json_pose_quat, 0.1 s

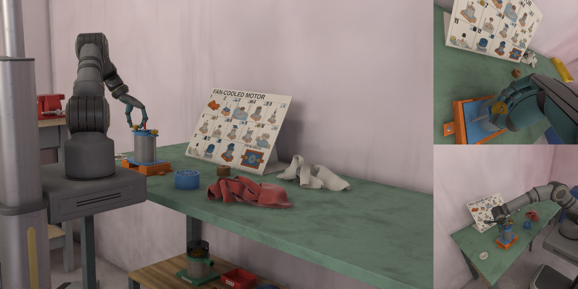R 433 334 157, -1 2 -100, 62 -78 -2, 22, tips 15 22 105, 21 55 105, 6 57 105. Base. Camera -620 -1223 463, 67 72 -20, 73 -68 1
{"arm": {"position": [0.433, 0.334, 0.157], "rotation": [0.012, -0.945, -0.328, 0.001], "gripper": 0.022, "thumb": [0.015, 0.022, 0.105], "index": [0.021, 0.055, 0.105], "middle": [0.006, 0.057, 0.105]}, "base": [0.000, 0.000, 0.000]}

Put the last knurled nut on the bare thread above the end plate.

{"arm": {"position": [0.432, 0.333, 0.158], "rotation": [0.005, -0.805, -0.593, 0.007], "gripper": 0.027, "thumb": [0.014, 0.019, 0.105], "index": [0.021, 0.059, 0.105], "middle": [0.006, 0.060, 0.105]}}
